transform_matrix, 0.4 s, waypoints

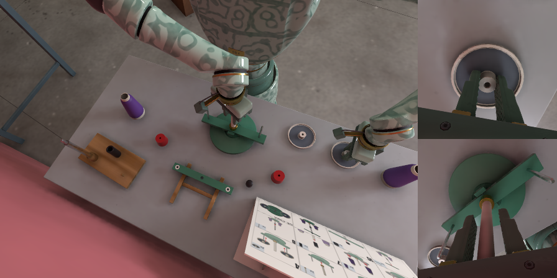R 405 82 132, -2 2 -100, -43 -90 -1, 30. L 337 454 18, 0 -1 -100, -100 1 0, 20. Base. Camera 701 192 748, -31 -22 -93, -41 91 -8
right matrix: 0.902 -0.432 -0.021 0.405 -0.431 -0.902 0.019 0.082 -0.027 -0.008 -1.000 0.132; gripper: 0.030
left matrix: -0.008 -1.000 0.004 0.337 -1.000 0.008 -0.008 0.454 0.008 -0.004 -1.000 0.018; gripper: 0.020
base: 0.000 0.000 0.000

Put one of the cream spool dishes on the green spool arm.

right matrix: 0.920 0.392 -0.016 0.405 0.393 -0.919 0.020 0.082 -0.007 -0.025 -1.000 0.133
left matrix: -0.008 -1.000 0.004 0.337 -1.000 0.008 -0.008 0.454 0.007 -0.004 -1.000 0.017; gripper: 0.011
